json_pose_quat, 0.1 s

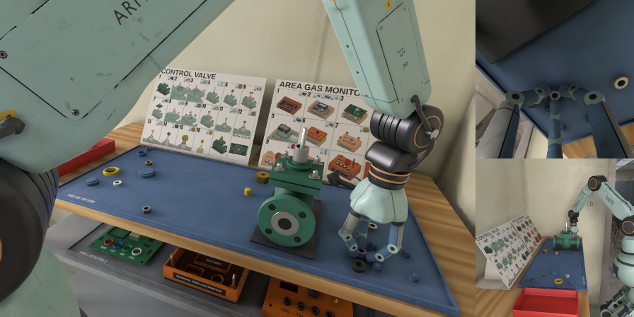R 360 -347 883, 0 1 -100, 54 -84 -1, 18, tips 0 -16 147, 15 9 146, -15 9 147. Base. Camera -106 -242 1238, 86 30 -41, 36 -93 6
{"arm": {"position": [0.360, -0.347, 0.883], "rotation": [0.004, -0.959, -0.283, 0.001], "gripper": 0.018, "thumb": [0.000, -0.016, 0.147], "index": [0.015, 0.009, 0.146], "middle": [-0.015, 0.009, 0.147]}, "base": [0.000, 0.000, 0.000]}

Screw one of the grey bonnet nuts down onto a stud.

{"arm": {"gripper": 0.000, "thumb": [0.000, -0.011, 0.147], "index": [0.011, 0.006, 0.146], "middle": [-0.010, 0.006, 0.147]}}
